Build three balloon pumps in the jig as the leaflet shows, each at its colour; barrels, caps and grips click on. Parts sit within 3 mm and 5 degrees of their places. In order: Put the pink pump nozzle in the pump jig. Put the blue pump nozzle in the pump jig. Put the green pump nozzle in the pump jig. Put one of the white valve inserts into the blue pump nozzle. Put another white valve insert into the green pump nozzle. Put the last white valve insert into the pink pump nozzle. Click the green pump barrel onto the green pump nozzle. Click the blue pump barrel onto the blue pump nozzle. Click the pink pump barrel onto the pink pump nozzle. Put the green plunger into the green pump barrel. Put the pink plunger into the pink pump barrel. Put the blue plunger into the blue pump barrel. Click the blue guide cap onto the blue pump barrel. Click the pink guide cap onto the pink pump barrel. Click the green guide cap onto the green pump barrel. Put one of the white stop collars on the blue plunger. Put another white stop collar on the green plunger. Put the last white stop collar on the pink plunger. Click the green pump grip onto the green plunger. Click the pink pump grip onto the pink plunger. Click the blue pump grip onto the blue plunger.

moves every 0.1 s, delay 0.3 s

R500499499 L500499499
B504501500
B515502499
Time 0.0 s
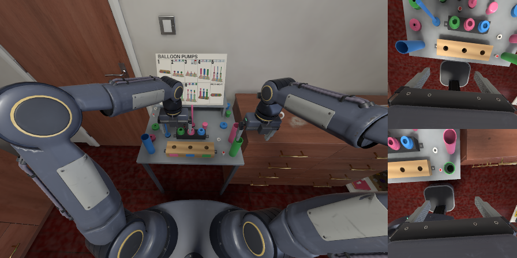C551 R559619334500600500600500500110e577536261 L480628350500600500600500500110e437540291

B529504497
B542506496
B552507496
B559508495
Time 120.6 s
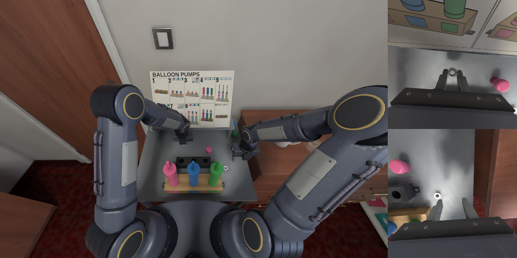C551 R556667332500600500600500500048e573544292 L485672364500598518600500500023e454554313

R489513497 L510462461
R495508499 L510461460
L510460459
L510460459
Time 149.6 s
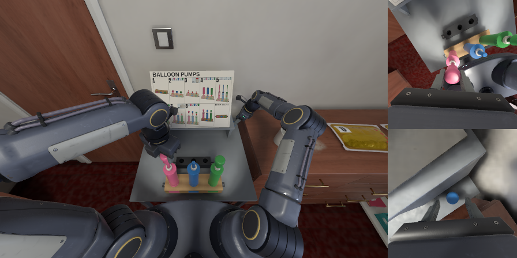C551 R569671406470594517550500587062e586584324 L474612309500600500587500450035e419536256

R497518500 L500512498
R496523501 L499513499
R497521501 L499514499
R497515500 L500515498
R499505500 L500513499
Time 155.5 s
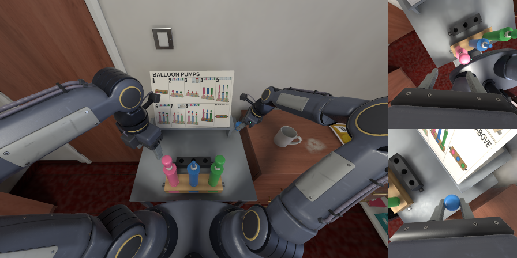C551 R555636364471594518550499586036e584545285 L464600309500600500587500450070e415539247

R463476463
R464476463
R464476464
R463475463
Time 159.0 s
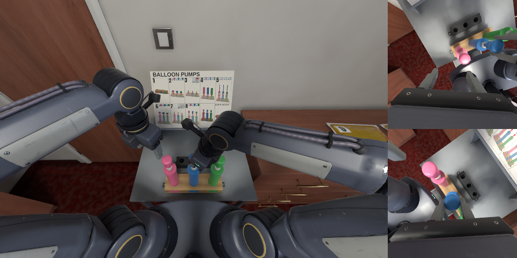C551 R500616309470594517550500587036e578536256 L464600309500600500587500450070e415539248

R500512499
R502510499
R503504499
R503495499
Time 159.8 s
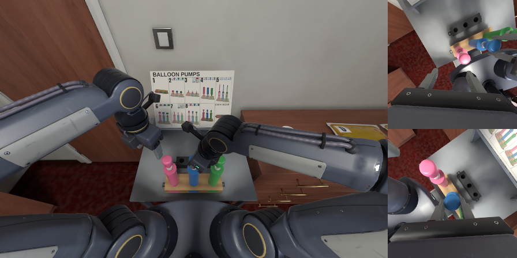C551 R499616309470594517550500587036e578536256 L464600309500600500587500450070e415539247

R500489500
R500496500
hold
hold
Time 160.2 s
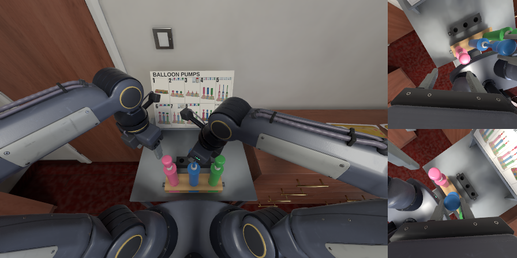C551 R499606309470594517550500587036e579536253 L464600309500600500587500450070e415539248

R501507499
R501515499
R500526499
R500531499
R500526499
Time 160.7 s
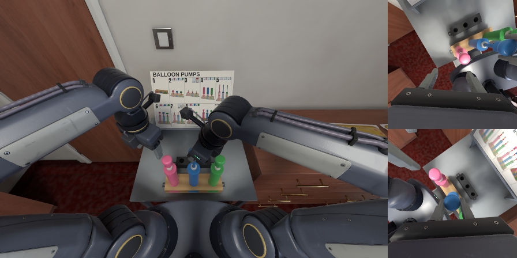C551 R499606309470594517550500587036e579536253 L464600309500600500587500450070e415539248

R501516499
R501507499
hold
hold
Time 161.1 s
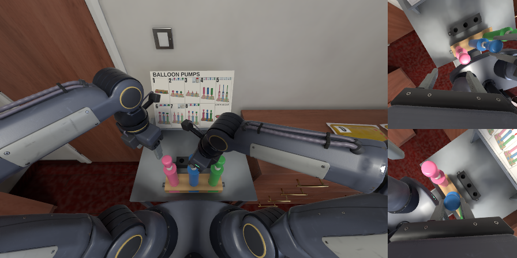C551 R499618309470594517550500587036e577536258 L464600309500600500587500450070e415539248

hold
R501502499500500499534
hold
hold
hold
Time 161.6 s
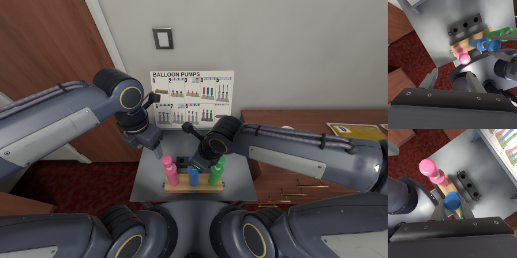C551 R499619309470594517550500587036e578536258 L464600309500600500587500450070e415539248

hold
hold
hold
hold
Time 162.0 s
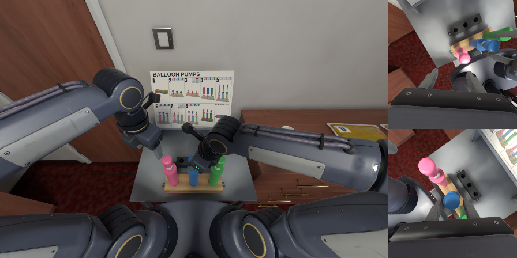C551 R500620309470594517550500587066e577536258 L464600309500600500587500450070e415539248

R500495500
R500489500
R504478503
R510467508
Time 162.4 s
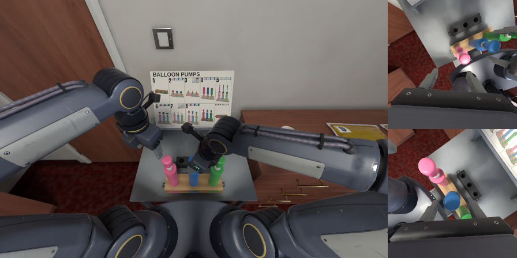C551 R500620309471594517550500587070e577536258 L464600309500600500587500450070e415539248

R521465516
R531473525
R539482532
R542488535
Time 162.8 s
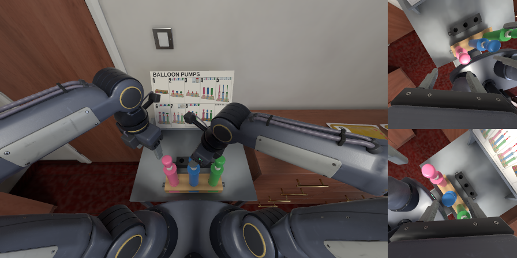C551 R502609311470594517550500587070e578536254 L464600309500600500587500450070e415539248

R542491534
R540492533
R533493527
R523495519
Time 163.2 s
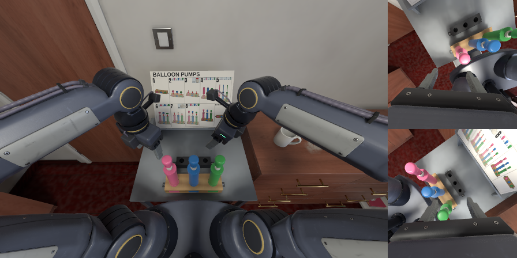C551 R519602325470594517550500587070e578537250 L464600309500600500587500450070e415539248

R511498509
R505499503
hold
hold
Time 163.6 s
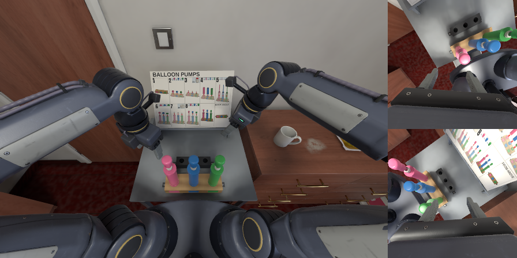C551 R531599335470594517550500587070e578536253 L464600309500600500587500450070e415539248

hold
hold
hold
hold
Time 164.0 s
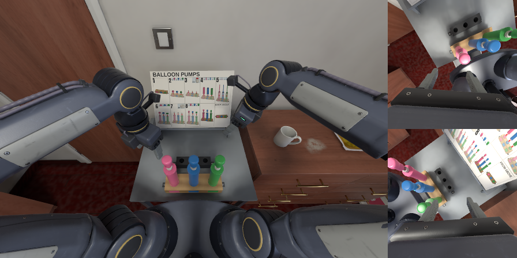C551 R532599335471594517550500587070e578536253 L464600309500600500587500450070e415539248

hold
hold
hold
hold
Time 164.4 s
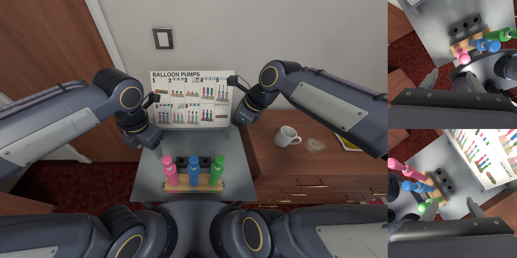C551 R532599335471594517550500587070e578536253 L464600309500600500587500450070e415539248

hold
hold
hold
hold
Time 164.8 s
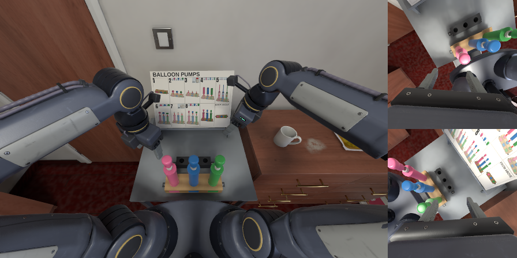C551 R532599335471594517550500587070e578536253 L464600309500600500587500450070e415539248

done
